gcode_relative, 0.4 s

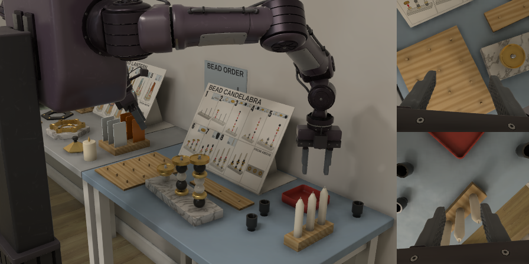R 573 -328 172, 0 0 -100, 71 -71 0, 46. L 395 246 197, 38 -23 -90, -51 -86 0, 70. Base. Camera -427 -1035 709, 60 72 -34, 77 -64 0

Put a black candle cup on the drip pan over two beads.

T1 G91 G1 X-0.5 Y-0.2 Z0.3
T2 G91 G1 X-0.7 Y-0.3 Z0.3
M100 (base) 81.4 -30.9 -0.2
